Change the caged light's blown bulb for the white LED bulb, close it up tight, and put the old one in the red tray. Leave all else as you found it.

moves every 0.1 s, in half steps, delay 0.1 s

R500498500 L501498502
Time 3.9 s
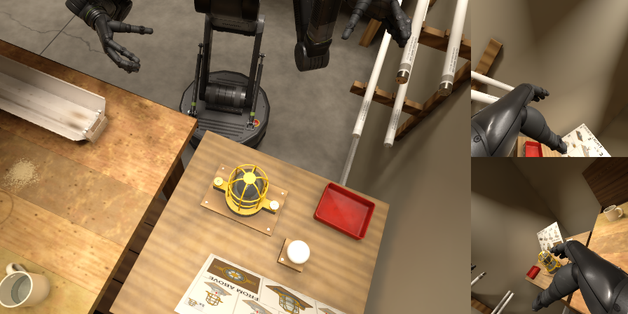C566 R447669400597517482484491402096t515488623i521606624m504606625r487607622l472604602e401717490 L581631378481519404406524523096t515512623i521394624m504394625r487393622l472396602e572707431

Lm500502500
Li498500500m500519499r500511501l500502501
Li496500500m500544485r500542494l502524507
Li495500500m502554462r502563467l506554496
Lm502539457r503549448l507560468
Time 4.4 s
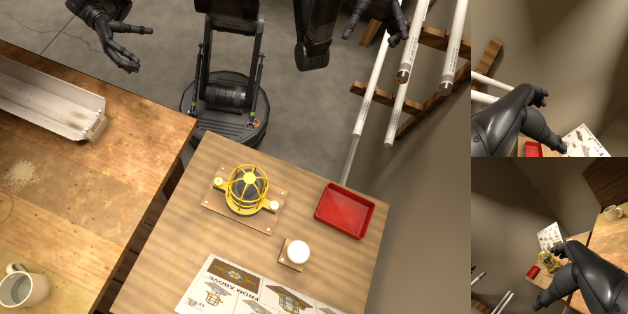C566 R447669400597517482484491402096t515488623i521606624m504606625r487607622l472604602e401717490 L582631378481520404406524523085t515512623i518395624m504430616r487425619l473413608e572707431

Li498500500m502516471r502521458l505536455
Ll501510466
Lm500501494
Lm500500495r500500498l500499496
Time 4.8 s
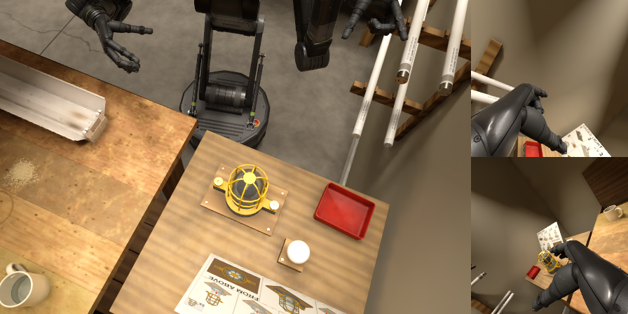C566 R447669400597517482484491402096t515488623i521606624m504606625r487607622l472604602e401717490 L582631378481520404406524523072t515512623i515395624m506456579r490461570l478462564e572707431

Rm500498500 Lr500500498l500499497
Ri498500500m500481499r500489501l500498501 Lr500500498l501500498
Ri496500500m500456485r500458494l502476507 Lr500500498l501500498
Ri495500500m502446462r502437467l506446496
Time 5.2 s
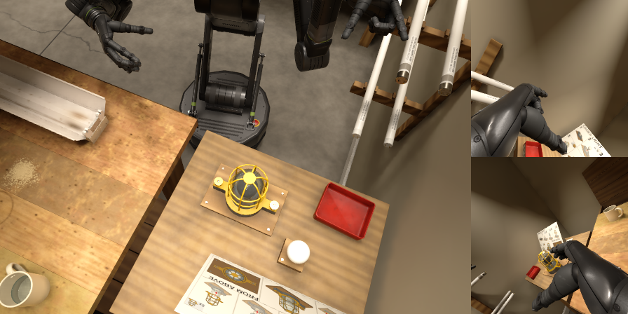C566 R447669400597517482484491402096t515488623i520606624m504593625r487598623l472602604e401717490 L582631378481519404406524523072t515512623i515394624m506456574r490461568l479461560e572707431

Rm502461457r503451448l507440468
Ri498500500m502484471r502479458l505464455 Lr500499499
Rl501490466
Rm500499494
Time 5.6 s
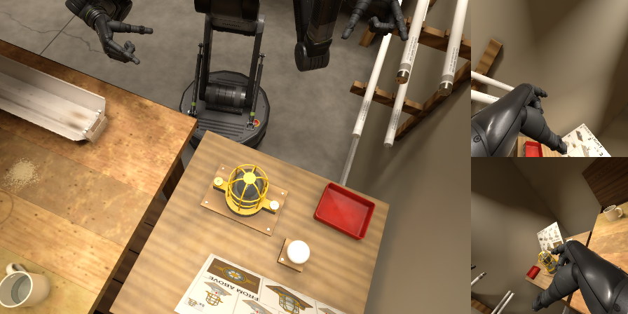C566 R447669400597517482484491402072t515488623i516605624m506544580r490539572l479538569e401717490 L582631378481519404406524523072t515512623i515394624m506456574r490460567l479461559e572707431

Rm500500495r500500498l500502495
R501492502r500500498l500501497e484484508 L500492500e471496495
R501478502r500500498l501500498e462456519 L501478502e429480488
R499460503r500500498e447426524 L498460501e396458484
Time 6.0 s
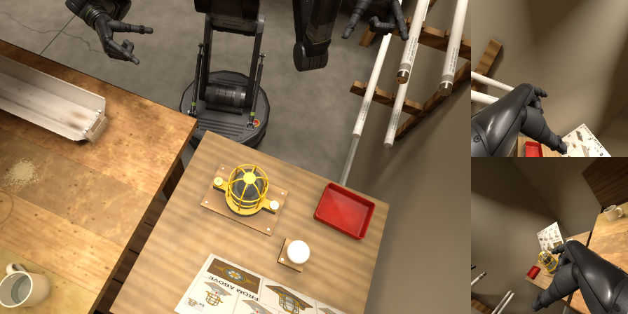C566 R447668400597517482484491402072t515488623i515606624m506544574r490539569l478539560e400716491 L582630378481520404406524524072t515512623i515394624m506456574r490460566l479461559e570707431

R498450501e448414523 L498450501e393440487
R498450501e456414520 L498450501e400434491
R500460500r500501499e467424518 L502460499e410440499
R503476501e472446515 L503476501e420454500
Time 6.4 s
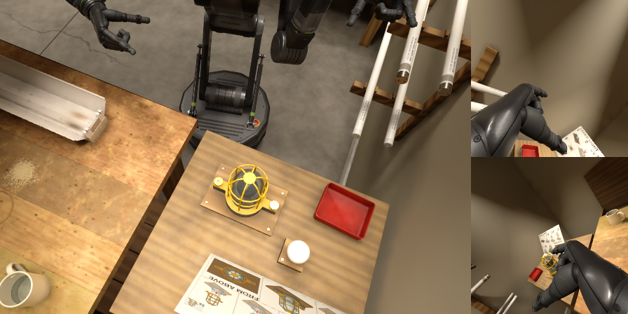C566 R446659400597517482484491402072t515488623i515606624m506544574r490539567l479539560e390701495 L581621378481520404406524524072t515512623i515394624m506456574r490460566l479461559e551696427

Re482472509 L503492501e443474500
hold
hold
hold
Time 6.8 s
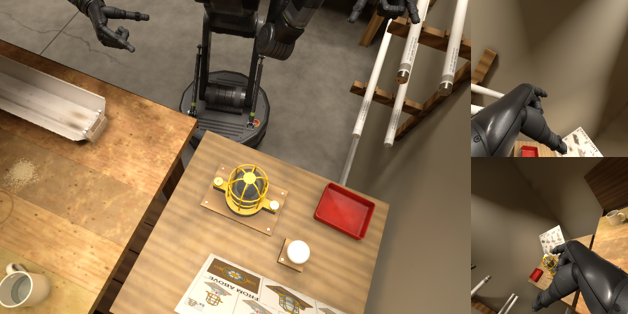C566 R447657400597517482484491402072t515488623i515606624m506544574r490540567l479539560e387694497 L581620378481520404406524524072t515512623i515394624m506456574r490460566l479461559e540690428

hold
R496494493514496482500t500504501i500497501 L490502495501506497500t500496501i500503501e519512505
R489490486531494462500t500509502i500491502 L478506490500514493500t500491502i500509502e538522512
R482486478549490442500t500511501i500489501 L469510484501518490500t500489501i500511501e550528516
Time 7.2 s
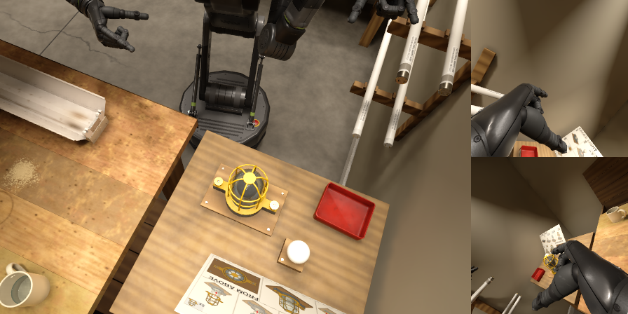C566 R446657399598511485485498401069t515490624i515604624m506544574r490540567l479539560e387694496 L580620377479520404407525526068t515510624i515396624m506456574r490460566l479461559e541691428

R480482475557488432500t500513500i500488500 L465510482503522489500t500487500i500512500e555528517
R480482475560488425500t500510500i500489500 L459514479503526486500t500490500i500511500e567528520
R480482475561488424500t500511500i500488500 L450514477502530485500t500489500i500512500e578526522
R481488474565488422500t500512500i500488500 L445518475504532483500t500488500i500512500e586524524
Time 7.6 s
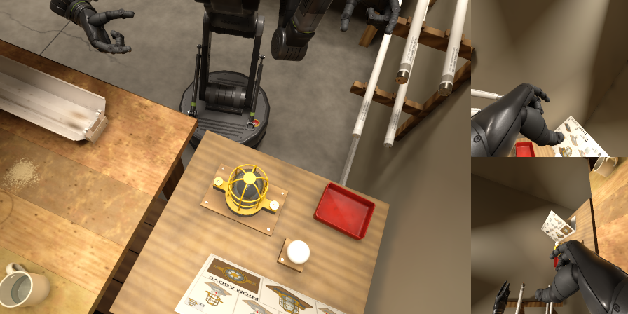C566 R442652394595470488501538408046t515505625i515587625m506544574r490540567l479539560e389695492 L571623373467524409414533540045t515495625i515413625m506456574r490460566l479461559e551696431

R481490474566488424500t500506500i500495500r500500499 L443518477504532483500t500494500i500505500e586516524
R480498472565490427500t501521497i501480497m500500497r500500497l500501498 L443518477503534482500t501479497i501520497m500500497r500500497l500500498e562510520
R480504472565492427500t500501500i500498500m500499500r500500499l500501500 L442520479503534482500t500499500i500502500m501500500r500500499l500500501e535508514
R478512469568492427500t500502500i500497500m500500501 L441520480503534482500t500498500i500503500m500500501l500500501e518506510
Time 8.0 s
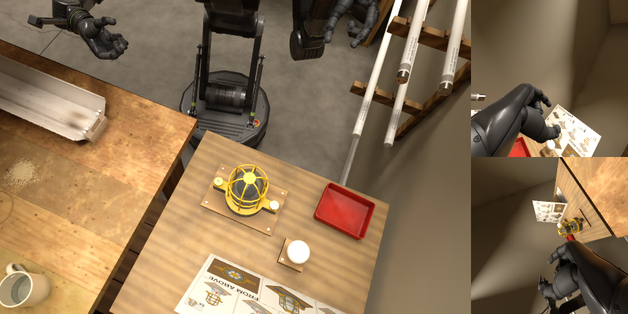C566 R437650388571435473534565433020t516522624i516570624m506544573r490540565l479539559e391696491 L560627369451531418429541558019t516478624i516430624m506456573r490460565l479461558e566700436

R477518467569492429500t499494501i499507501r500500501l500500501 L438522484503532482500t499506501i499493501r500500501e515504509
R478522464570492431500 L440522488502532480500r500500501e516504507
R478528462571494432500 L442526489502532480500e516504507
R477534460574494433500 L443528491502532480500
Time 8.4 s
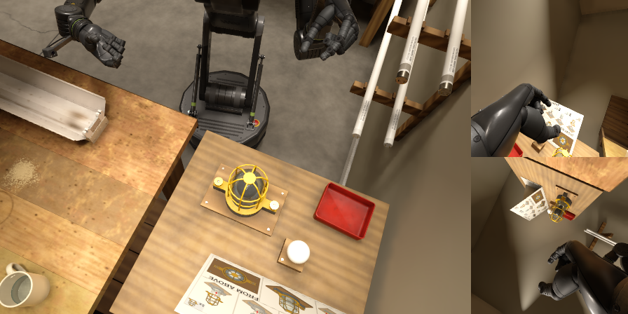C566 R431653380539428442570564467028t515517625i515576625m506544574r490540566l479540560e390696491 L547632366439540431450547572027t515483625i515424625m506456574r490460566l479461560e570701437

R477536463572494434500i500501500 L444528493502530480500i500499500
R483538468572498434500 L443530495502530480500
R491538478574502433500 L443532495503530479500
R500536488574508433500 L446536493506528480500
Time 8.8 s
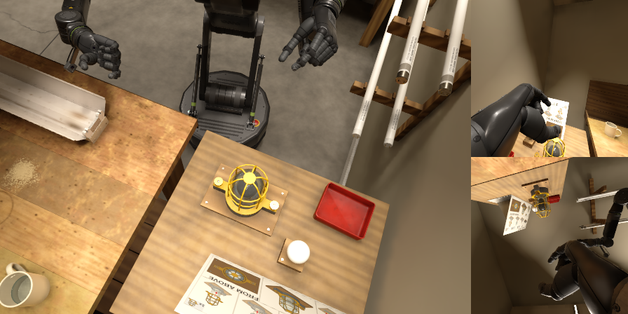C566 R426662371513453413593535495029t515517625i515577625m506544574r490540566l479540560e385690490 L535639365433550445472552581028t515483625i515423625m506456574r490460566l479461560e573701438

R508536497573512436500 L448536492506526480500
R516534507566516443500 L455536492507524481500
R520530513557516451500 L462532493507520481500
R523526519552518456500 L468530494508518483500
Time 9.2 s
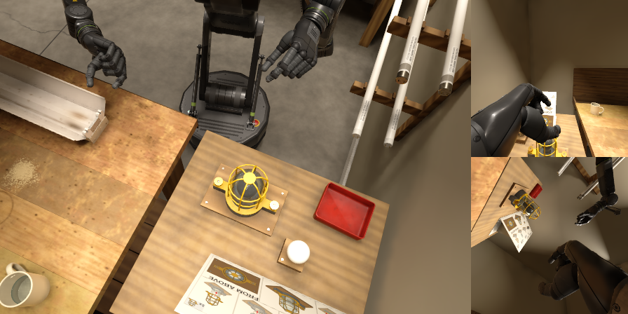C566 R427671370493496400600496494029t515517625i515577625m506544574r490540566l479540560e375676490 L525647363432561460494550586028t515483625i515423625m506456574r490460566l479461560e575699437

R524528523554520455500e470398479 L468532494508516483500
R523532526558524452500 L467538492509518480500
R527540528562528448500 L463542490511518479500
R528540530564534444500 L462544488513520475500
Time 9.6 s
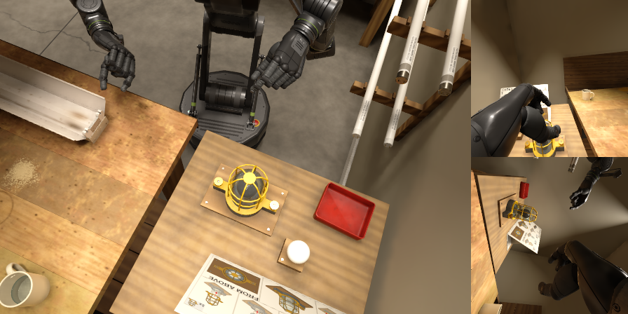C566 R431679374485536408592471473029t515517625i515577625m506544574r490540566l479540560e369657487 L518654362437572472510544589028t515483625i515423625m506456574r490460566l479461560e575696434

R528542534564540439500 L459548488515520474500
R525542536561544436500 L457550487515522474500
R520540537556550435500 L456550490515522474500
R514538538551554435500 L454548491512522474500
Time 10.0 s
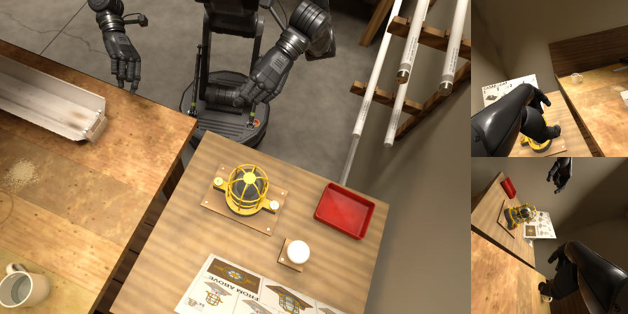C566 R435689381487576436563457436029t515517625i515577625m506544574r490540566l479540560e369652482 L510665359447584488530532590028t515483625i515423625m506456574r490460566l479461560e574692429

R510536539546560438500 L452546495511524472500
R504532537541564441500e509518488 L450542498509524473500
R499528536535572443500e509520488 L447538502508526471500
R494524536530578446500e512522485 L443534507506526472500
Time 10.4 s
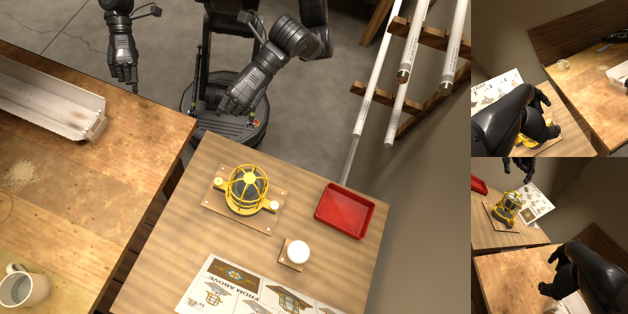C566 R437697390503594466512466407029t515517625i515577625m506544574r490540566l479540560e371656480 L501674359463593502549518585028t515483625i515423625m506456574r490460566l479461560e569686424

R492522536528580450500 L447528509506524475500
R486518535524582455500 L455522511503520479500
R486514530521576461500 L466518509503516482500
R490508525517564471500 L469514507502512485500
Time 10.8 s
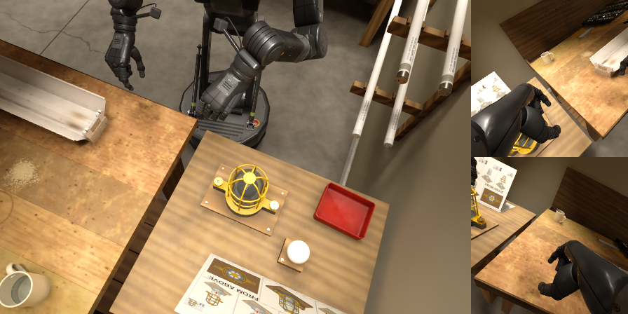C566 R435701397520595476453488412029t515517625i515577625m506544574r490540566l479540560e373661478 L491681360480597510564505577028t515483625i515423625m506456574r490460566l479461560e562681419

R496504517512540481500 L480508505501508490500e486482490
R500500507505518492500
R501498502 L501500502499500498500
hold
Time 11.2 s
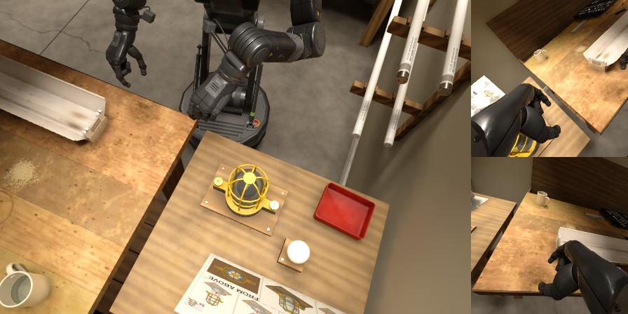C566 R434703400526594477433500426029t515517625i515577625m506544574r490540566l479540560e375664476 L488682361487598512568500574028t515483625i515423625m506456574r490460566l479461560e559678417

hold
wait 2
R504496502 L504496502
L505496504
hold
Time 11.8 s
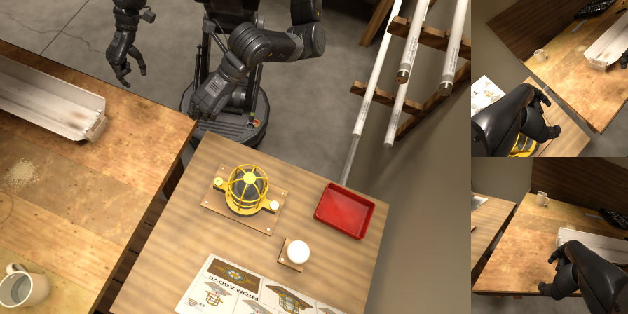C566 R434702400525594477433500426029t515517625i515577625m506544574r490540566l479540560e375664476 L488682361487598512567500574028t515483625i515423625m506456574r490460566l479461560e559678417

hold
hold
B501500501
B507501506
B517503516
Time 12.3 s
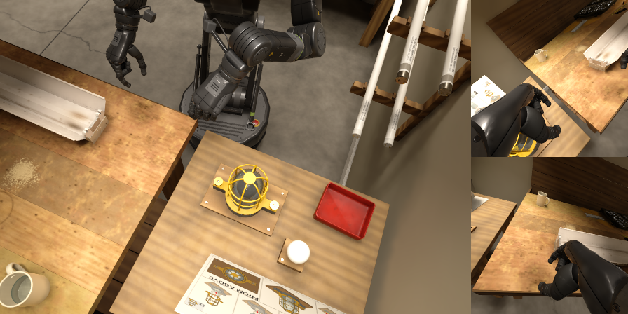C566 R435702400525594477433500426029t515517625i515577625m506544574r490540566l479540560e375664476 L488682361487598512567500574028t515483625i515423625m506456574r490460566l479461560e559678417

B529506528
B540509537
B549511545
B553512549
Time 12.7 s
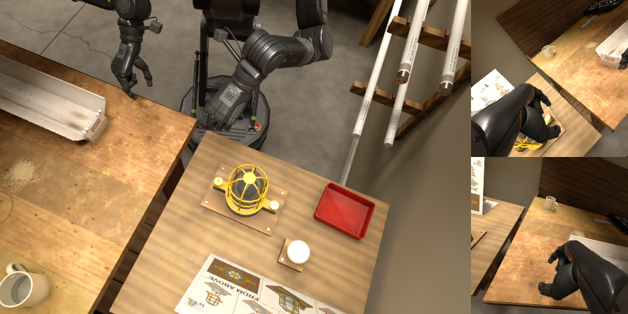C566 R442702385527594478439500421029t515517625i515577625m506544574r490540566l479540560e378664455 L498682351487599510562500579028t515483625i515423625m506456574r490460566l479461560e565678410

B556513552
B555513551
B551512548
L501494509 B546511544
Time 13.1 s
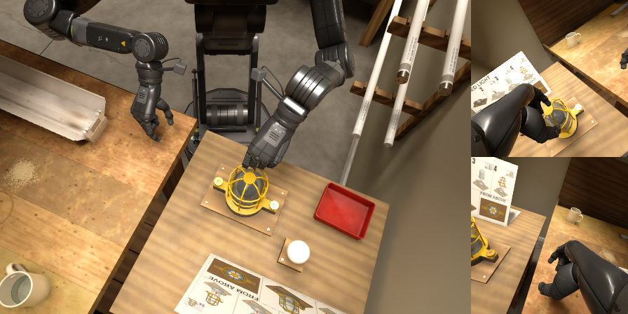C566 R462703353530594483451500413029t515517625i515577625m506544574r490540566l479540560e388664415 L523683327485598509550500587028t515483625i515423625m506456574r490460566l479461560e580678397

B538508536
B527506526
B516503515
hold
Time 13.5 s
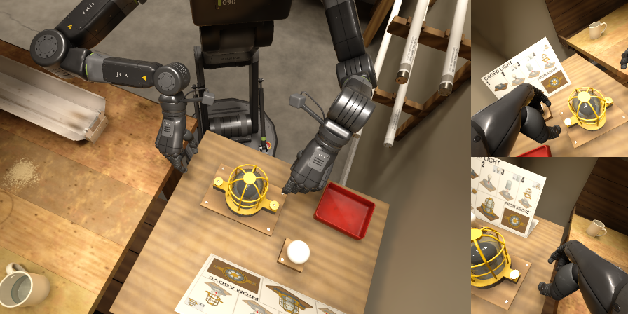C566 R480703332531594487461500408029t515517625i515577625m506544574r490540566l479540560e399664386 L543683313484598507540500592028t515483625i515423625m506456574r490460566l479461560e592678390

hold
hold
hold
hold
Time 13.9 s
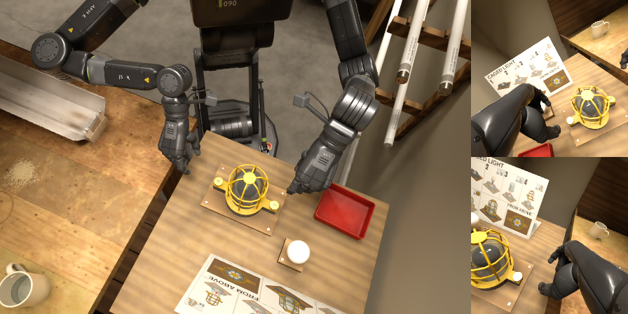C566 R481702333531594486461500408029t515517625i515577625m506544574r490540566l479540560e400664384 L544682314484599506539500592028t515483625i515423625m506456574r490460566l479461560e593678389

hold
hold
hold
hold
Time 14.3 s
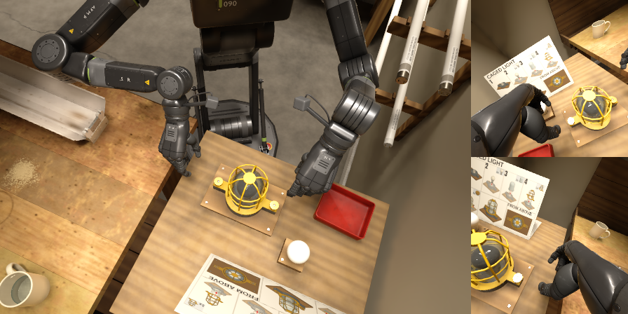C566 R481703331531594487461500408029t515517625i515577625m506544574r490540566l479540560e400664384 L544682312484598507539500592028t515483625i515423625m506456574r490460566l479461560e593678389

hold
hold
R513508502t500506500i500495500 L501520502502500503500t500494500i500505500
R523518502 L500542500501500506500
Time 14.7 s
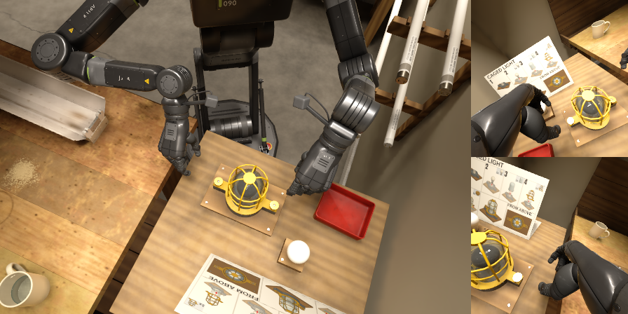C566 R481702332531594487461500408029t515517625i515577625m506544574r490540566l479540560e400664384 L544682313484599507539500592028t515483625i515423625m506456574r490460566l479461560e593678389

R534528502i500495500 L500568500504500510500i500505500
R539532502t500505499i500495499m500500499 L500576500504500510500t500495499i500505499
R543538501t501514497i501486497m500500497r500501498l500500498 L498584501505500511500t501486497i501513497m500500497r500500497l500500498
R543540501500502500500t500503499i500497499m501500500r500501500l500499500 L498588501505500511500t500497499i500503499m500500499r500500499l500500499
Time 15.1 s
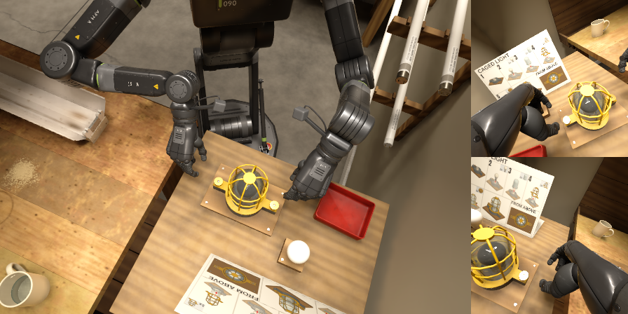C566 R486707331531594487461500408019t515523624i515571625m506544574r490540566l479540560e404668381 L544694313479597509539500592019t515477624i515429625m506456574r490460566l479461560e592684393

R542538502t500496501i500504501m500500501r500500501 L497588499503500512500t500504501i500496501m500500501r500500501l500500501
R539534502i499507502 L497584499505500511500l500500501e499526522
R532528502 L498570501504500510500i499497501e509512515
R526520500t500498500 L501552502503500508500t500502500e509506511
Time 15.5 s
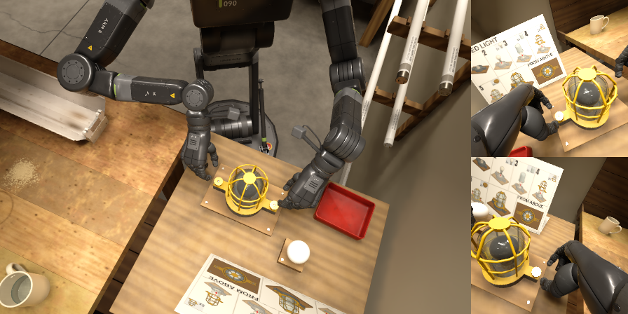C566 R494715331531594487461500408017t515525624i515570625m506544574r490540566l478539559e412675379 L542711312472595512539500592017t515475624i516430625m506456574r490460566l478461560e591691398

R515510502 L501528502
R507504503
hold
hold
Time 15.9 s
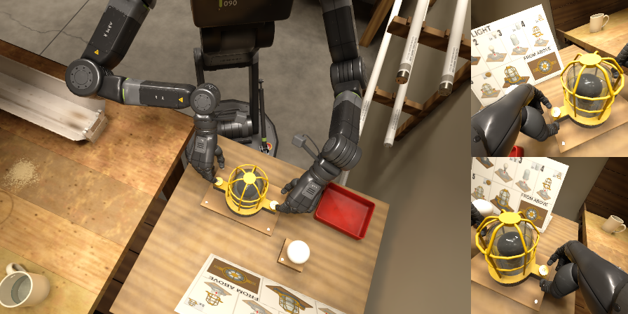C566 R498718331531594487461500408019t515523624i515571626m506544574r490540566l478539560e415677378 L542718312468594514540500592019t515477624i515429625m506456574r490460566l478461560e592692399

hold
R500506493 L493508497
R500516486 L486516490
R500526481 L483524487
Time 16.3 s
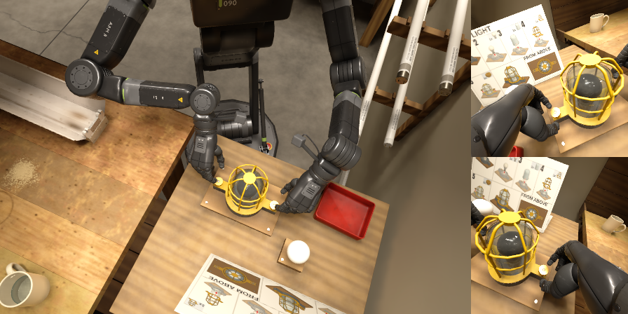C566 R498719331531594487461500408019t515523624i515571626m506544574r490540566l478539560e415677378 L542719312468594513539500592019t515477624i515429625m506456574r490460566l478461560e592692399

R501528483 L485526488
R501526490e504504500 L492526495
R499522503 L498524497
R492512529 L510514478
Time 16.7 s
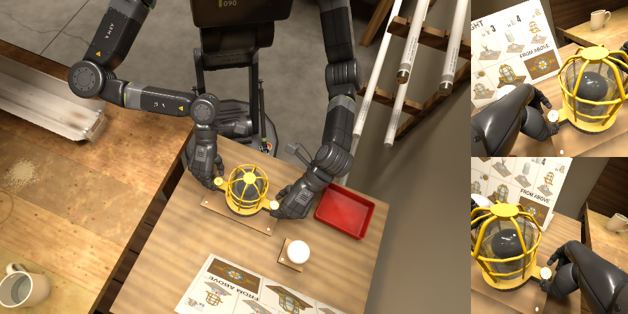C566 R498725327531594487461500408019t515523624i515571626m506544574r490540566l478539560e416678378 L539724309468594514540500592019t515477624i515429625m506456574r490460566l478461560e588692398

R487504548 L514504458
R497500533 L505496471
R514500503 L487496501t500497500
R527498486500500500500i500496499 L474498519t501495500
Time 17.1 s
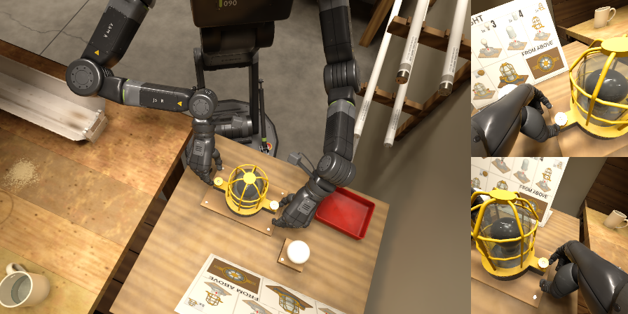C566 R496726333531594486460500408021t515523624i515574626m506544574r490540566l478539560e414679381 L541726304468594514540500592023t514481625i515429625m506456574r490460566l478461560e586688394

R535496488i501495499 L469498519t504494500
R541496494i502493499 L463498513t508493500
R538498493i502490499 L462498514t511491499
R512498467i502488499e514490484 L483496541t511487499
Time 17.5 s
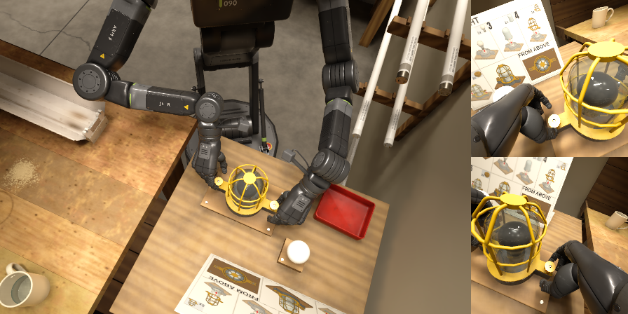C566 R501726330531594486460500408023t515523624i514578626m506544574r490540566l478539560e419681378 L537726306469594514540499592027t508485625i515429625m506456574r490460566l478461560e585690395

R481496439i501490499 L512496565t507485498
R464494454i500499500 L532500551t501496499
R470496493i499504500 L530498514t497503500
R472498515 L529496489t496505501
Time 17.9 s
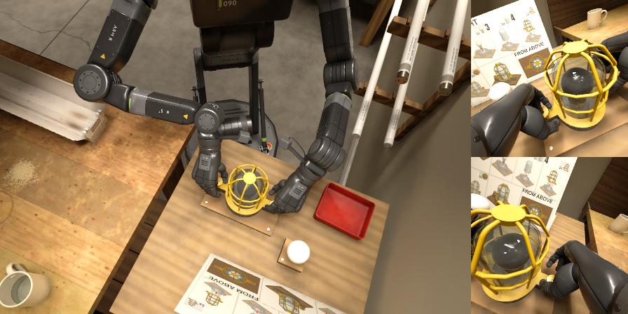C566 R500726322531594487460500408019t516521625i516566625m506544574r490540566l478539560e419678376 L537726315469594513539500592014t519472623i515429625m506456574r490460566l478461560e590696402

R467498516t496503499 L535498485
R461496510t493506499 L543498490i499505499
R464496510t492510499 L540498492i499509499
R490496537t493513498 L512498467i500511499
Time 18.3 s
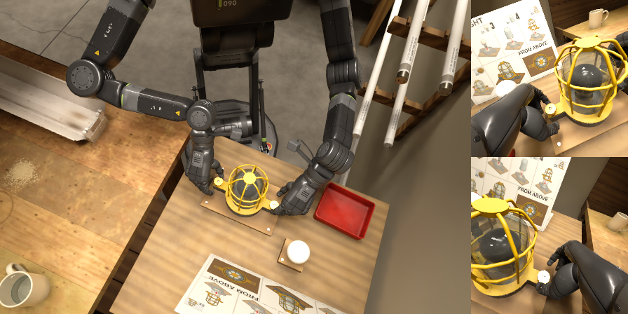C566 R495726325532594487461500408028t518514625i515570625m506544574r490540566l478539560e414678379 L542726312468594513540501592023t515477624i515422626m506456574r490460566l478461560e591694401

R521496565t498511498e505512504 L481498439i501509499
R532498548t501501500e519514493 L466496453i501502500
R529498508t503497501e525508487 L470498493i500498500
R529498487e528506485 L473498517499500498500
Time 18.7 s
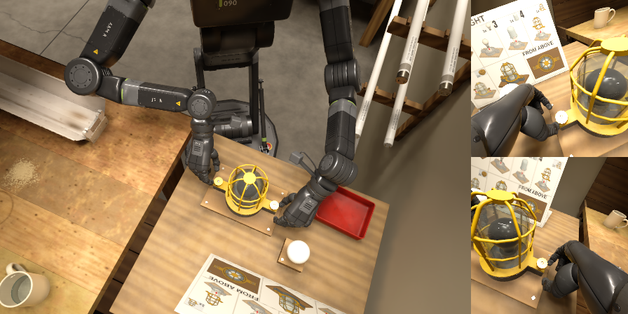C566 R496726333531594486460500408015t512527623i515571625m506544574r490540566l478539560e413679380 L541726304468594514540500592019t514478625i515432625m506457574r490460566l478461560e586688394

R537496487i501499501e532506483 L468498520t504497500
R542498495i501496500 L462500514t509496500
R535500495t500499500i502492500 L462500514t511493500
R508498467i501490499 L485496540t511488499
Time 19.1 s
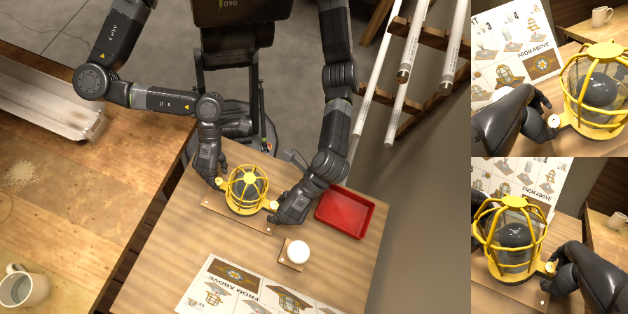C566 R501726330531594486460500408022t515524624i514577626m506544574r490540566l478539560e419680377 L537726306469594514540499592027t509485624i515430625m506456574r490460566l478461560e585690395

R478498438i501492499 L515496566t506487499
R466496453i500499500 L534500552t500497500
R472496494i499502500 L532498513t497502500
R472496515 L529498487t496503500
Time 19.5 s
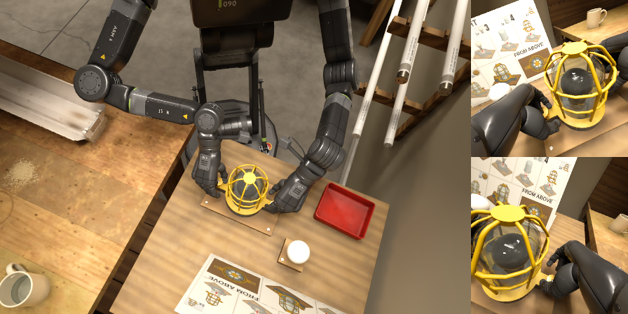C566 R500726322531594487460500408020t516521625i516568625m506544574r490540566l478539560e419679376 L537726315469594513540500592015t519473624i515430625m506456574r490460566l478461560e590696402

R467498516 L535498485
R461498510t494505499i500501500e466484514 L543498490
R462498512t492510499 L540498492i499509499
R488496538t493513498 L512500467i500511499
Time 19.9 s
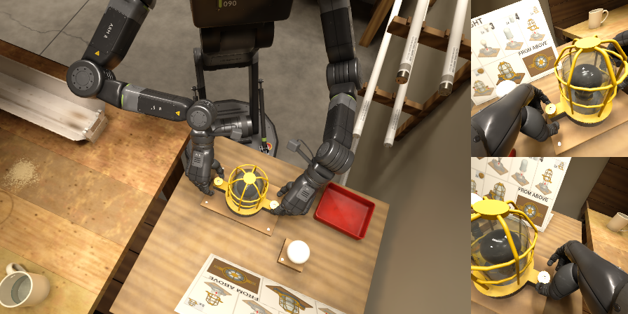C566 R495726325532594487461500408028t519514625i515570625m506544574r490540566l478539560e414678379 L542726312468594513540500592022t515476624i515422626m506456574r490460566l478461560e591694401

R520496566t497512498 L481498439i500509499
R533498550t501502500 L466496453i500502500
R530500510t503498501 L470496493i500498500
R530500488t503496501 L473498517t501499500
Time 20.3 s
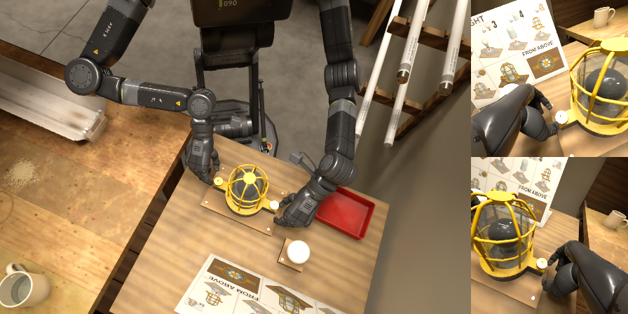C566 R496726333531594486460500408016t512527623i515571625m506544574r490540566l478539560e413679381 L541726304469594514540500592018t514478624i515432625m506456574r490460566l478461560e586688394

R535498488i501498500 L468498520i500498500
R542498495 L462500514t509497501
R536498494i502491500e531502481 L462500514t511494501
R509498466i501490499e514490484 L485496540t511489500
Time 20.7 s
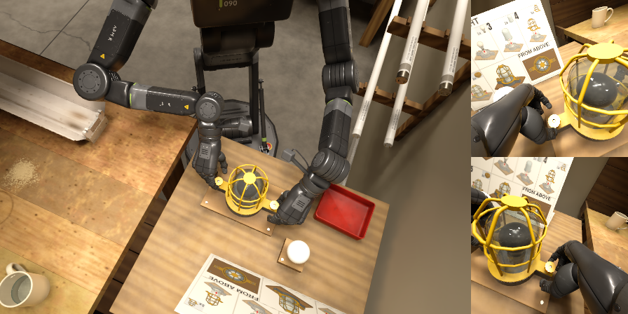C566 R501726330531594486460500408023t515523624i514577626m506544574r490540566l478539560e419681378 L537726306469594514540499592027t508485624i515430625m506456574r490460566l478461560e585690395

R477498437i501492499e494480490 L515496566t507487499
R464496454i500499500 L533500550t500496499
R471496495i499502500 L532498513t497501500
R473496517 L530496488t496503500
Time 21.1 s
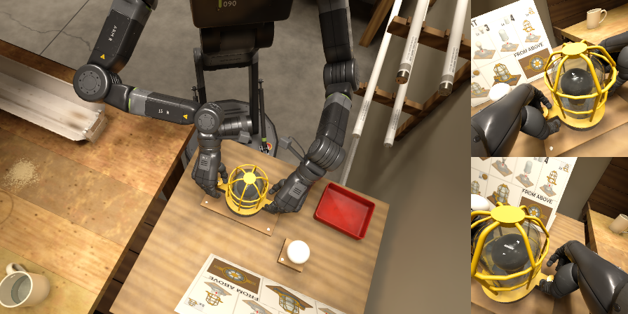C566 R500726322531594487460500408020t516521625i516568625m506544574r490540566l478539560e419678376 L537726315469594513540500592016t519474624i515429625m506456574r490460566l478461560e590696402

R468498517t496503499 L535496485
R461498510t493505499i500501500 L543498490i499505499
R464496510t492509498 L540500492i499509499
R487496536t493512498 L512500467i500511499
